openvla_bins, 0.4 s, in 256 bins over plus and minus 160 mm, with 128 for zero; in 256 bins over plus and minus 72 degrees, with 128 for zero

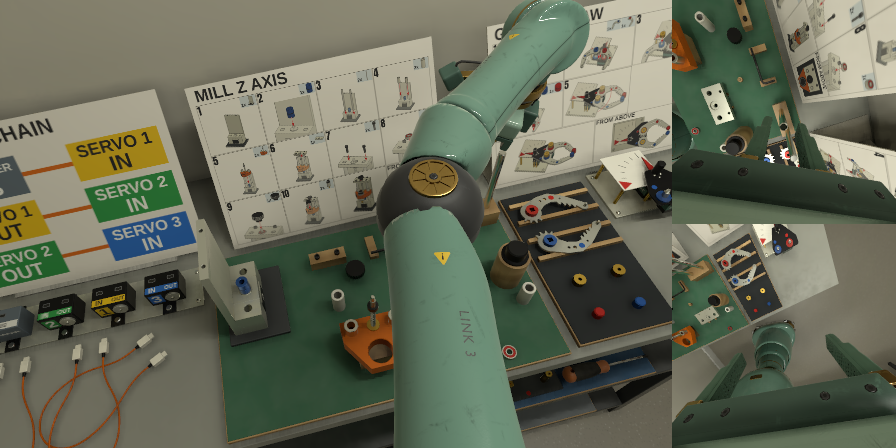R 518 -85 394, 7 58 81, 100 -6 -5, 110. L 211 -110 712, -14 52 85, 29 -79 53, 33. Base. Camera 737, -7 -57 -82

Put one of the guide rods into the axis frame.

128 128 128 128 128 128 255 129 140 146 128 128 128 77 128 128 128
